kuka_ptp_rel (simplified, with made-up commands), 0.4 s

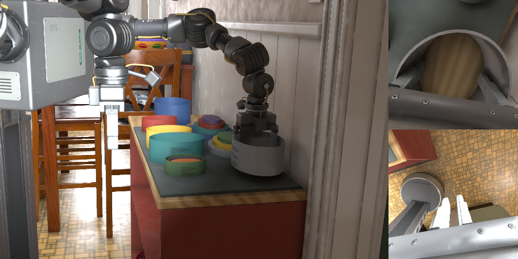R joints 125 48 -121 131 -73 15 -34, 410 -321 206, 0 0 -100, 40 -92 0, 15. L joints 96 8 -123 58 -65 21 80, 650 174 67, 0 1 -100, 89 45 1, 103. Torso joints 678. Base. Camera 782 -1152 451, -23 95 -23, 97 24 2

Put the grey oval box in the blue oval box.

R: PTP_REL {A1 -0.03, A2 0.00, A3 -0.03, A4 -0.13, A5 0.00, A6 0.02, A7 -0.13}
L: PTP_REL {A1 6.18, A2 11.39, A3 2.67, A4 14.60, A5 -3.44, A6 -2.56, A7 -1.39}
L: GRIP(106.8)
